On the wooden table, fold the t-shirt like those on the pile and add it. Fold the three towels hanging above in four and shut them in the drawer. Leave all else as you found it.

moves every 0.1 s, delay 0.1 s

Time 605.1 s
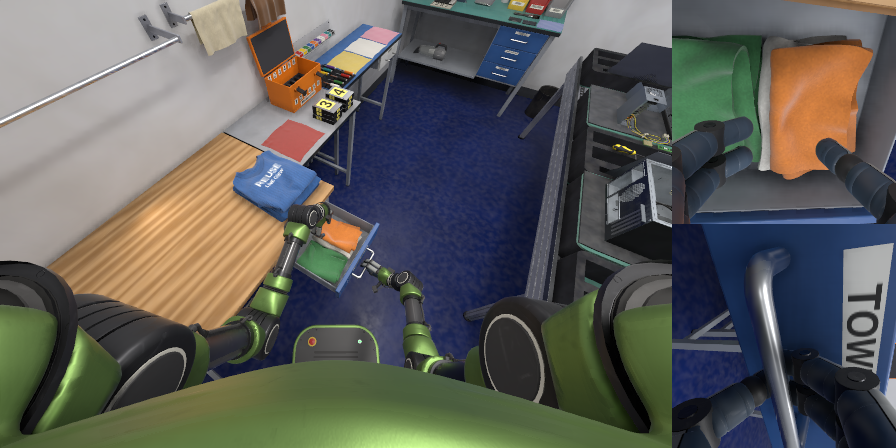C560 R529738337428531562477405520000t500495641i512495642m488497643e552654237 L486703364509599509551488585044t500531646i512470647m488471647e448653261 E500560

hold
L495493495t500501500i500499500m500499500
L490487489501501500500t500502500i500498500m500497500
L479480482
L469476476502502500500t500502500i500497500m500497500
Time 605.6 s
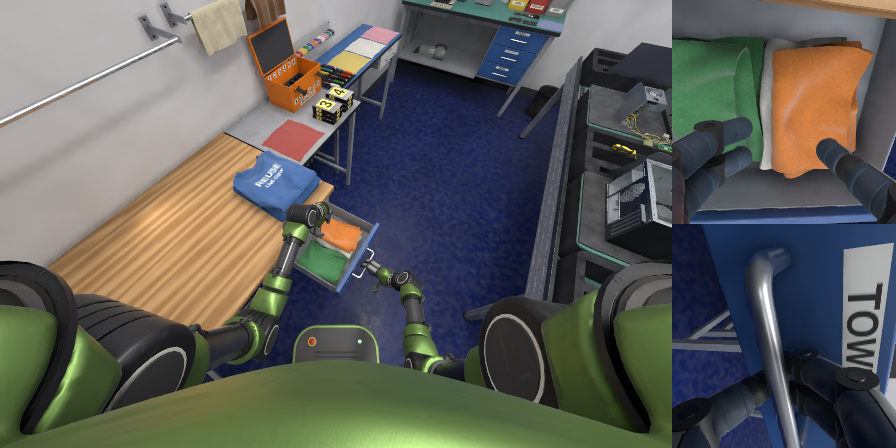C560 R529738337428531562477405520000t500495641i512495642m488497643e552654237 L485701363509599509551488585045t500532646i512469647m488470647e447653260 E500560

L460474473i500498500
L456475471502502501500t500502500i500497500m500498500
L453477471i500498500
L452479471501502501500t500503500i500497500m500497500
L451481471501503501500
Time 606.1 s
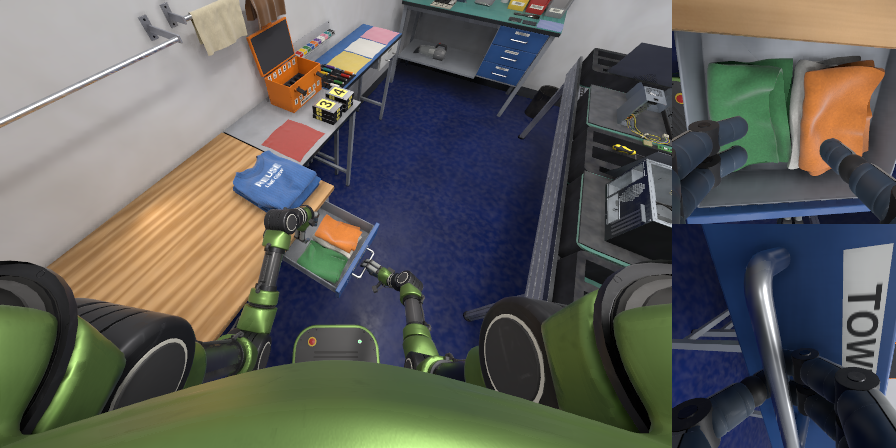C560 R529738337428531562477405520000t500495641i512495642m488497643e552654237 L471692354509599511553486584051t500535646i512466647m488467647e444655248 E500560

L451483472501504501500t500504500i500497500m500496500
L450484473501505501500
L449485475501504501500t500503500i500497500m500497500
L448487475501504501500
L447488476502504501500t500503500i500497500m500497500
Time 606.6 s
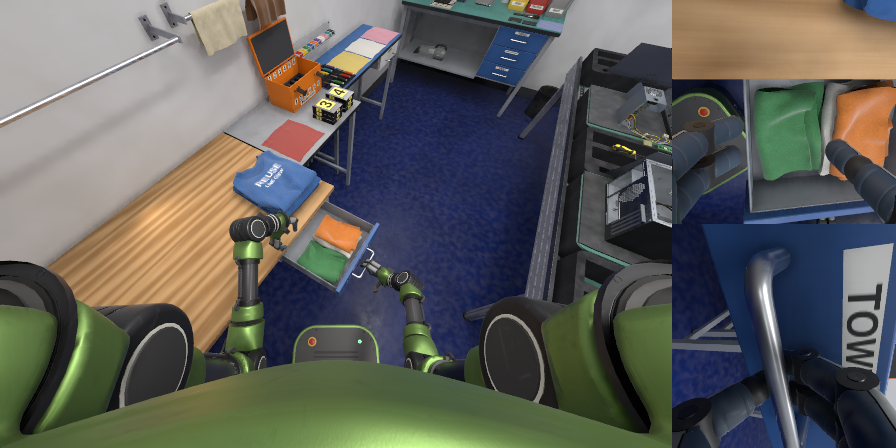C560 R529738337428531562477405520000t500495641i512495642m488497643e552654237 L452685343509599512557485581059t500539646i512463647m488463647e444654239 E500560

L447489476501504501500t500502500
L446489477501504501500t500503500i500497500m500497500
L446490477501503501500
L446490477501503501500t500502500i500497500m500498500
L446490477501503501500i500498500
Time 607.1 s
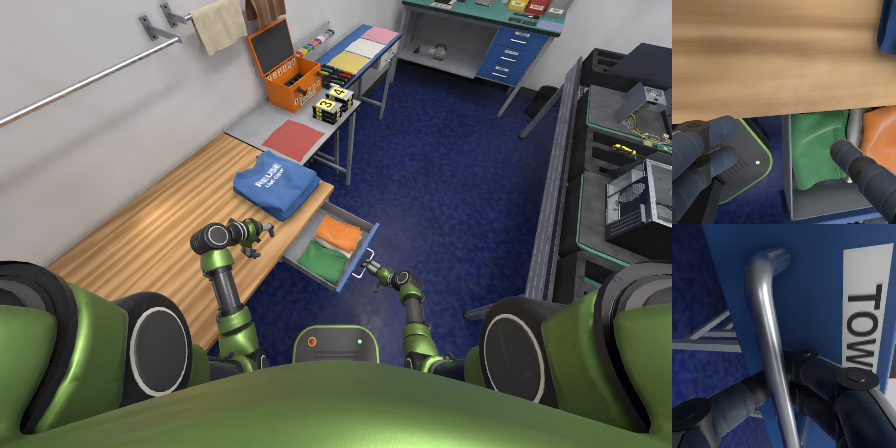C560 R529738338428531562477405520000t500495641i512495642m488497643e552654238 L431681335509599514561483577066t500542646i512459647m488459647e447654237 E500560

L447491478501503501500t500501500i500498500m500498500
L453492481t500501500
L463494484500502500500
L476496490
hold
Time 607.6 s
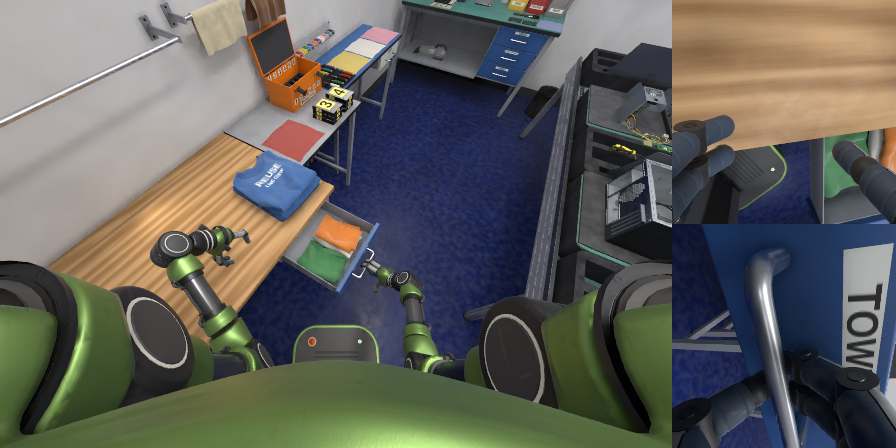C560 R529738338428531562477405520000t500495641i512495642m488497643e552654237 L412678327509598516564482575069t500543646i512457647m488457647e447654242 E500560

hold
L499499498
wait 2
R499498499
R497498501
R494498503
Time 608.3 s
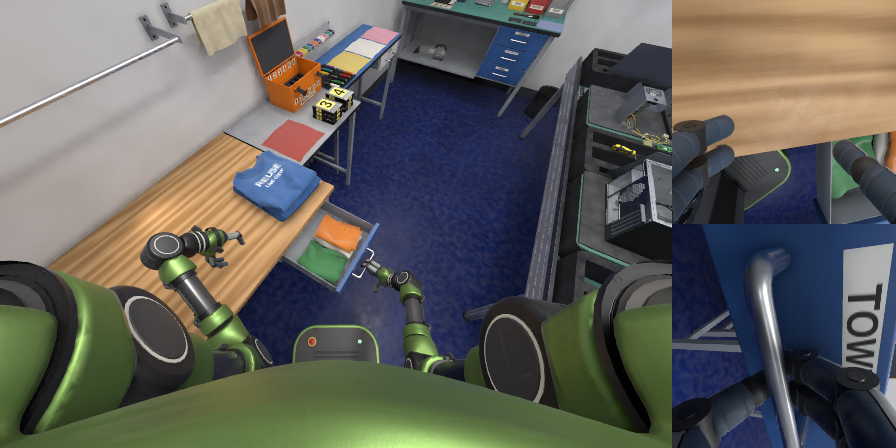C560 R529738338428531562477405520000t500495641i512495642m488497643e552654237 L409678326509598515564483574069t500544646i512457647m488457647e446654243 E500560

R491499505
R487499507
R483500510t500523485
R478499512
R474499515
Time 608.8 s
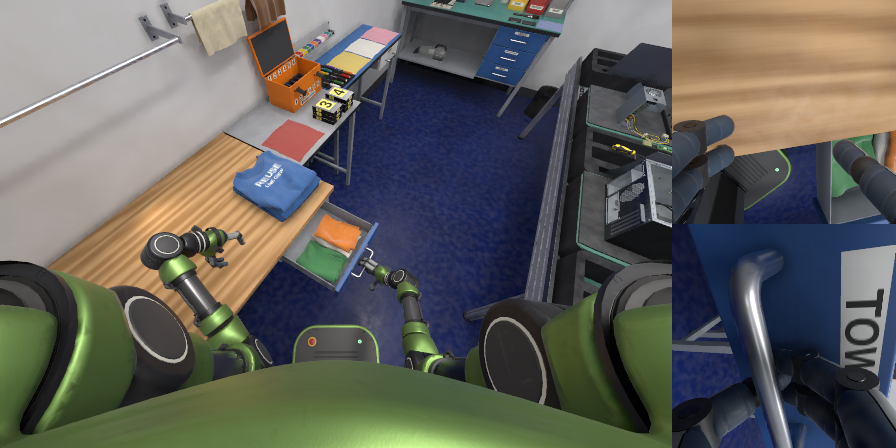C560 R526738340428531562476405520000t500496641i512495642m488496643e553654239 L409678326509598515564483574069t500544646i512457647m488457647e446654244 E500560

R470499517
R467499519t500520488i500486492m500486491
R465499521t500515492i500490495m500489494
R464499521t500510495i500494497m500494496
R463499521t500507498i500496499m500496498
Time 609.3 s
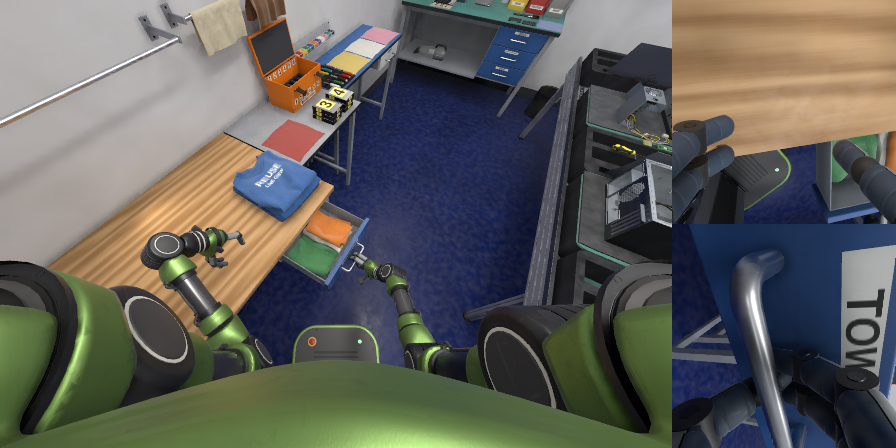C560 R515738347428531562477405520000t500496641i512495642m488496643e554655245 L409678326509598515564483574069t500544646i512457647m488457647e446655243 E500560

R463499521t500508497
R463499521i500497498
R463499522t500511495i500495497m500492496
R463499522t500509496i500496498m500494497
R464499522
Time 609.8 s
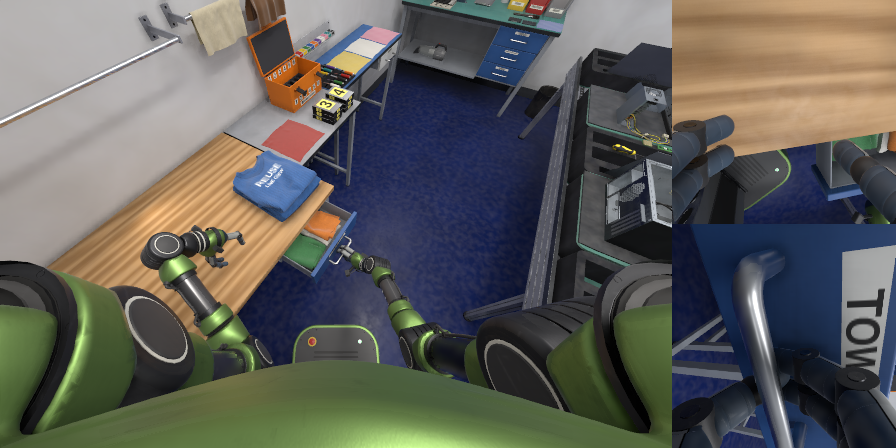C560 R501738355428531562476405520000t500495642i512496643m488498644e552654255 L409678326509598515564483574069t500544646i512457647m488457647e446654243 E500560

R464499521
R465499521t500510495i500494497m500492496
R466499520
R467499519
R470499517
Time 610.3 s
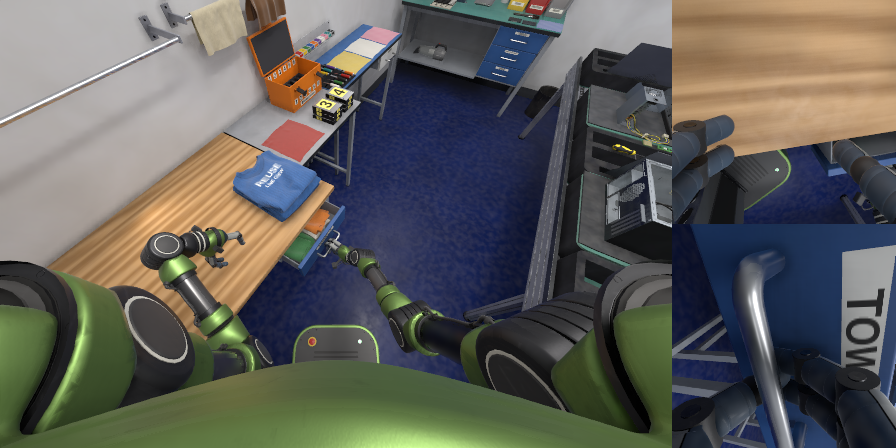C560 R487738363428531562477405520000t500496642i512496643m488498644e547652267 L409678326509598515564483574069t500544646i512457647m488457647e446654243 E500560

R472499516t500514492i500492495m500490494
R476499514t500510495i500494497m500492496
R479499513t500513493i500492496m500490495
R482499510t500516491i500490494m500488493
R485499509t500519488i500487492m500485491
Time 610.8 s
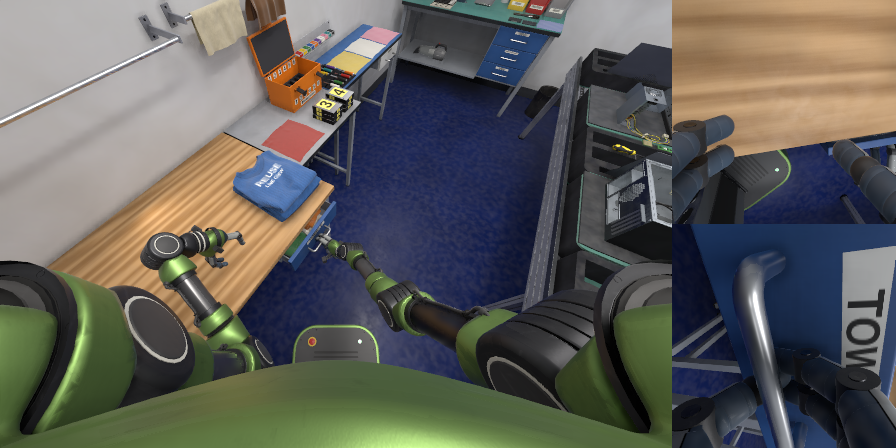C560 R477738369428531562477405520000t500496642i512496643m488498644e540648278 L409678326509598515564483574069t500544646i512457647m488457647e446654243 E500560

R488499507t500521486i500483490m500483489
R490498506t500523484i500481489m500481488
R492498505
R493498504
hold
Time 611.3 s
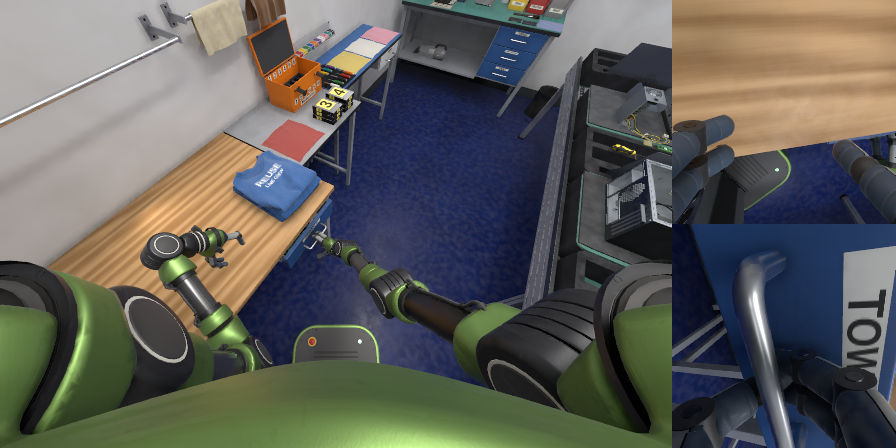C560 R472738372428531562477405520000t500497641i512494642m488496643e536645285 L409678326509598515564483574069t500544646i512457647m488457647e446654243 E500560

hold
hold
hold
R498499501
R496499502t500521487i500485491m500484490
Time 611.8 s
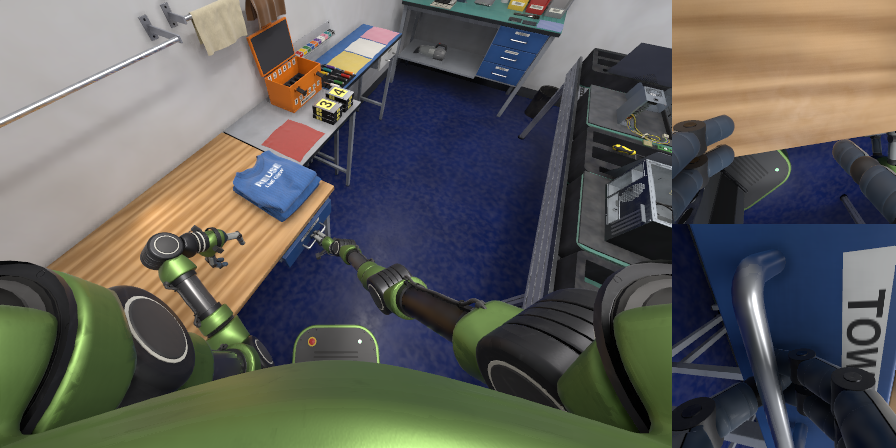C560 R471738373428531562477405520000t500498641i512493642m488496643e534643286 L409678326509598515564483574069t500544646i512457647m488457647e446654243 E500560

R494498503t500515491i500490494m500489493
R493498504t500510495i500495497m500493496
R493499504t500504498i500499500m500498499
R494499504t500498501i500503502m500502501e485481525
Rt500509495i500495497m500493496e488484520
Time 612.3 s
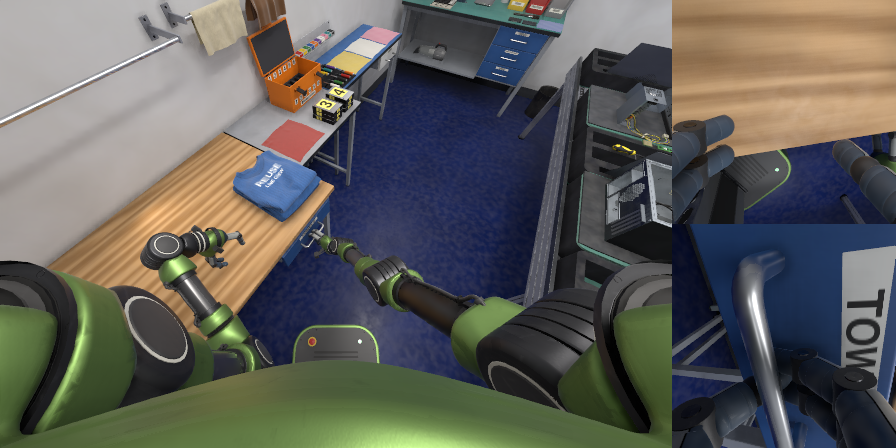C560 R468738374428531562477405520000t500496642i512495643m488498644e532640291 L409678326509598515564483574069t500544646i512457647m488457647e446654243 E500560

Rt500521486i500488491m500484490
Rt500524483i500485489m500481487
Ri500483489
Rt500521485m500482489
Rt500521486
Rt500522486
R500498499
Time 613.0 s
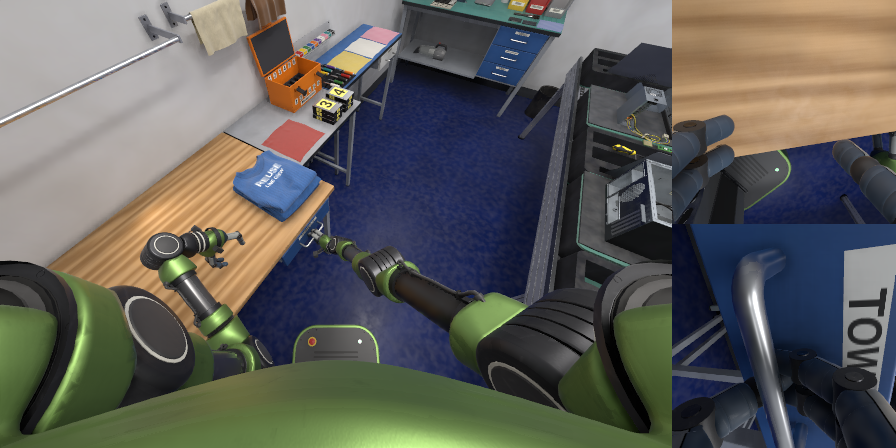C560 R468738375428531562477405520000t500498640i512494642m488496642e529637296 L409678326509598515564483574069t500544646i512457647m488457647e446654243 E500560

R500497500e502504494
R500497500500501499500t500519487i500486491m500485490e502505493
Rt500514491i500490494m500489493e502504494
Rt500509495i500495498m500494497
Rt500503498i500499500m500499499
Rt500497501i500504502m500503502
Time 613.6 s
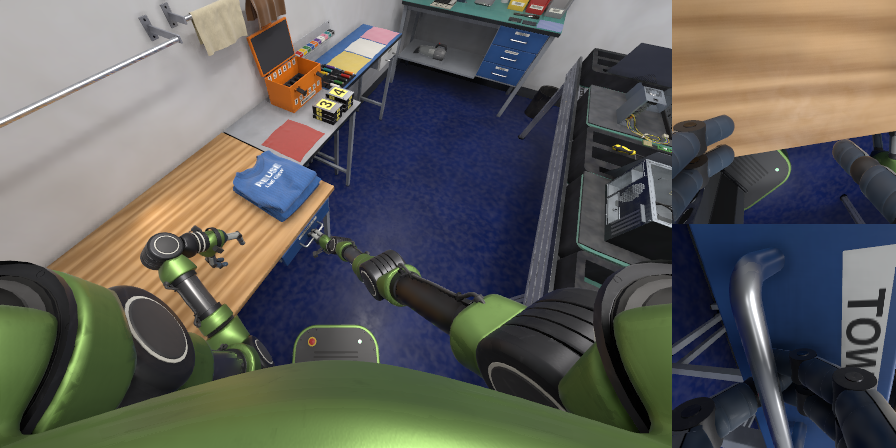C560 R468738375429532563476405520000t500497641i512494642m488496643e529638294 L409678326509598515564483574069t500544646i512457647m488457647e446654243 E500560

Rt500509495i500495497m500494496
Rt500520487i500486491m500484490
Rt500524484i500484489m500481488
R500498499t500520487i500486491m500484490e501501499
Rt500516491i500489494m500488493e505509491 L501501499
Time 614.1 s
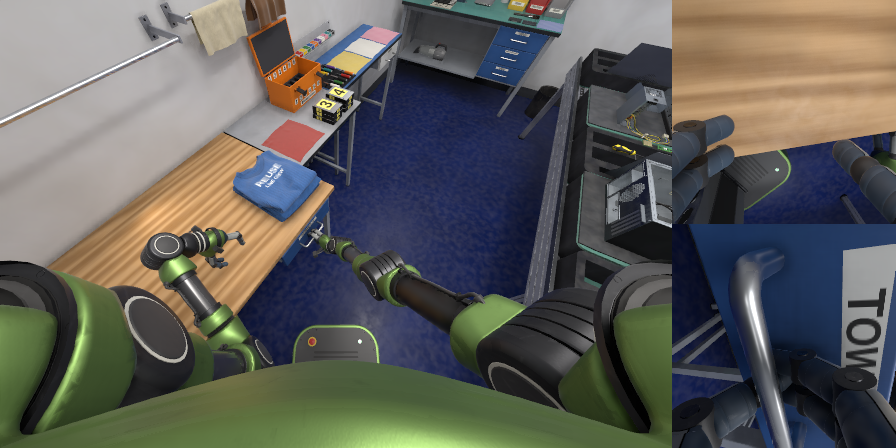C560 R468738375429532563476405520000t500498640i512493641m488495642e530638294 L409678326509598515564483574069t500544646i512457647m488457647e447654243 E500560

R500497499t500519488i500487492m500486491e509519483 L501505499e500506500
Rt500522486i500484490m500483490e513527476 L501509499e500511500
Rt500523485m500483489e514532474 L501513499e500515500
Re513533475 L501516499e500517500
Rt500520487i500486491m500486491e512531478 L500517499e500518501
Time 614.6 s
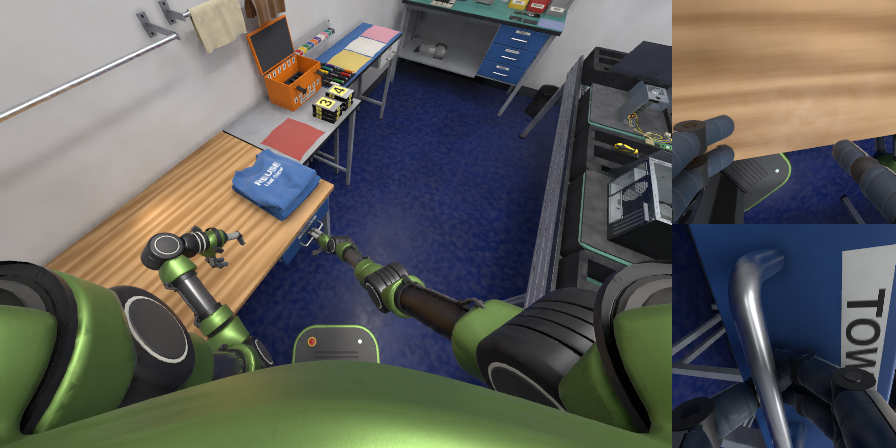C560 R467735375429532563476405521000t500498640i512493642m488495642e533642287 L409678326509598515564483574069t500544646i512457647m488457647e446654243 E500560

Rt500515491i500491495m500490494e509527483 L500516499e500517501
R500498499t500509495i500495498m500495497e507521488 L500513498e499514501
Rt500504498i500499500m500499499e504514493 Le500510500
Rt500498501i500504502m500503502 L501504499
Rt500509495i500496497m500494497 L501501499
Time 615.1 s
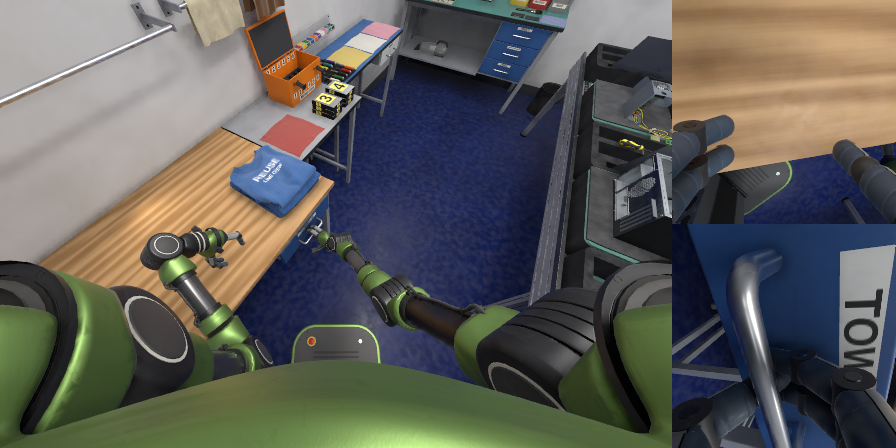C560 R467729375429532563476405520000t500496641i512494642m488497643e537646280 L409678326509598515564483574069t500544646i512457647m488457647e446654243 E500560

Rt500521486i500487491m500485490
Rt500522486i500485491m500483489
Rt500516491i500490494m500489493
Rt500518489i500488493m500487492
Rt500521487i500485491m500485491
R500499500t500523485i500484489m500483489
R498499501i500484490
R496498502
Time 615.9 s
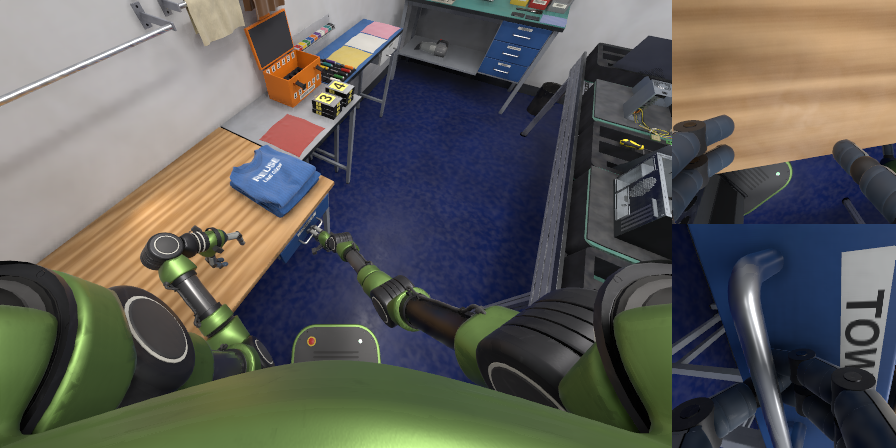C560 R467729375429531563476405520000t500497640i512493642m488495642e537647280 L409678326509598515564483574069t500544646i512457647m488457647e446654243 E500560

R495498503t500517490i500488493m500488493
R495498503t500512493i500493496m500493496
R495498503t500507497i500497499m500497499
R496499502t500501500i500502501m500501501
R497499502t500503499i500500501m500499499
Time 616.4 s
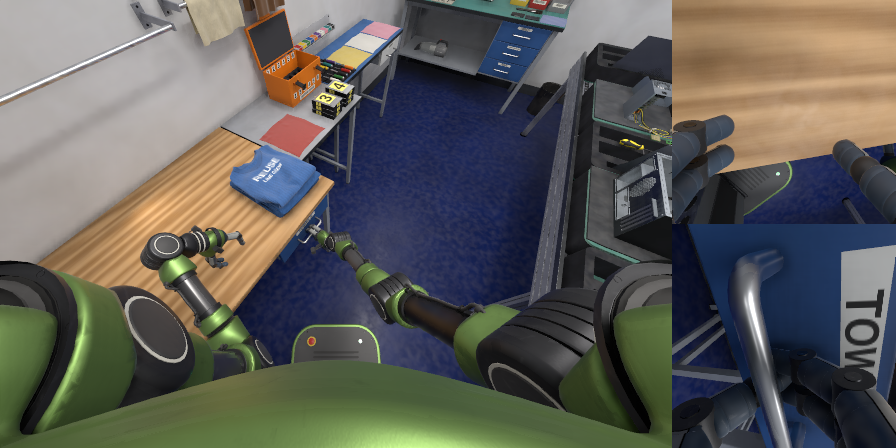C560 R466729376429531563476405520000t500497641i512494642m488496643e535646282 L409678326509598515564483574069t500544646i512457647m488457647e446654243 E500560

Rt500515491i500490494m500489493
Rt500524483i500483488m500482487
Rt500523484i500483489m500482488
hold
Rt500522486
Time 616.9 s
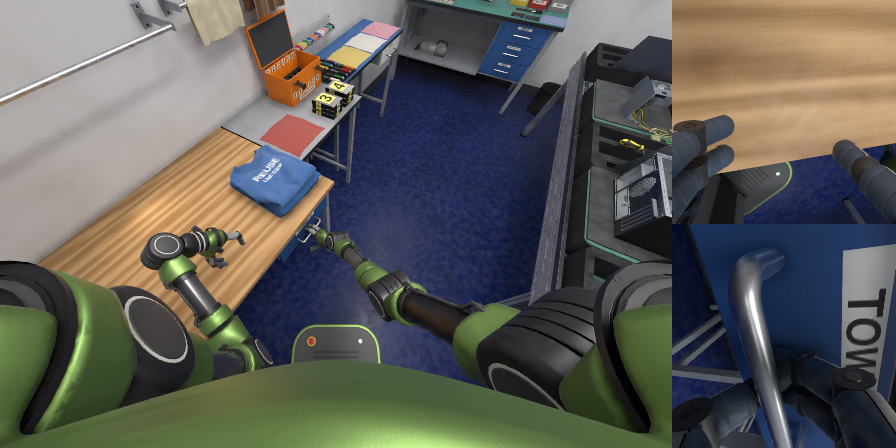C560 R465730376429532563476405520000t500498640i512493642m488495642e535645283 L409678326509598515564483574069t500544646i512457647m488457647e446654243 E500560

Rm500484490
R499498500
R498498501
R497498501
R497498502t500517490i500488493m500488493
Rt500512494i500493496m500492496
Rt500506497i500497499m500497498
Rt500501500i500502501m500501500
Rt500502499i500500501m500499499
